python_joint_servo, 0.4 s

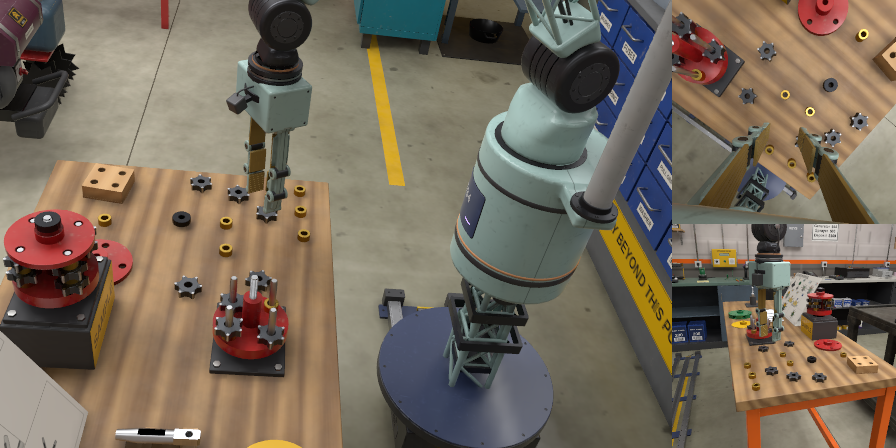R joints -18 31 126 2 23 -14, 603 191 123, 0 1 -100, 50 -86 -1, 56. Torso joints 164. Camera 615 1255 924, -11 -77 -63, -99 4 13
arm.servo_j([-0.316, 0.543, 2.192, 0.029, 0.400, -0.237])
arm.gripper.move(0.056)
torso.move(0.164)

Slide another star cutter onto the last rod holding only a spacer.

arm.servo_j([-0.216, 0.611, 2.267, 0.013, 0.261, -0.314])
